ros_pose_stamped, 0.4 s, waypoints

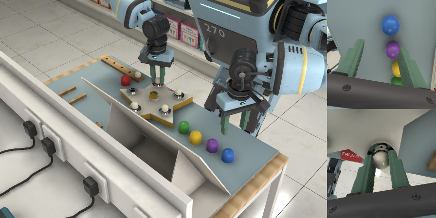R 358 -108 66, 0 1 -100, 44 -90 -1, 22. L 432 283 118, 0 0 -100, 92 -39 1, 51. Base. Camera 1117 694 809, -55 -56 -62, -71 71 -1
right_pose: {position: {x: 0.3579, y: -0.1081, z: 0.0657}, orientation: {x: -0.974, y: -0.227, z: 0.001, w: 0.005}}
right_gripper: {position: 0.0220}
left_pose: {position: {x: 0.4319, y: 0.2832, z: 0.1181}, orientation: {x: 0.833, y: 0.553, z: 0.001, w: 0.002}}
left_gripper: {position: 0.0512}
base: {forward: 0.0000, left: 0.0000, turn_left: 0.000}

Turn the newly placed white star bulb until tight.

right_pose: {position: {x: 0.3576, y: -0.1084, z: 0.0652}, orientation: {x: -0.977, y: 0.211, z: 0.005, w: 0.003}}
right_gripper: {position: 0.0171}
left_pose: {position: {x: 0.4322, y: 0.2829, z: 0.1181}, orientation: {x: 0.833, y: 0.553, z: 0.001, w: 0.002}}
